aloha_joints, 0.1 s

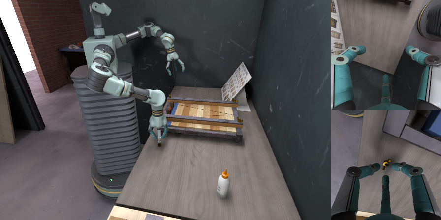R joints 63 92 -93 107 -118 72 -149, 298 -546 54, 0 0 -100, 82 -57 0, 30, tips 0 -23 146, 20 12 146, -20 12 147. L joints 107 18 -109 97 -110 80 -108, 546 33 240, 23 -8 -97, -93 -31 -20, 100, tips 0 58 147, 51 -29 146, -50 -29 147. Torso joints 432. Base. Camera 186 -1344 663, 16 86 -48, 98 -20 -3
[1.869, 0.323, -1.896, 1.686, -1.926, 1.399, -1.885, 0.70, 0.000, 0.058, 0.147, 0.051, -0.029, 0.146, -0.050, -0.029, 0.147, 1.106, 1.611, -1.621, 1.860, -2.064, 1.259, -2.602, 0.21, 0.000, -0.023, 0.146, 0.020, 0.012, 0.146, -0.020, 0.012, 0.147, 0.432, 0.000, 0.000, 0.000]

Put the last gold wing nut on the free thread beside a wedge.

[1.869, 0.322, -1.897, 1.683, -1.925, 1.399, -1.887, 0.70, 0.000, 0.058, 0.146, 0.051, -0.029, 0.146, -0.051, -0.029, 0.146, 1.098, 1.603, -1.629, 1.845, -2.057, 1.239, -2.604, 0.21, 0.000, -0.023, 0.146, 0.020, 0.012, 0.146, -0.020, 0.011, 0.147, 0.432, 0.000, 0.000, 0.000]
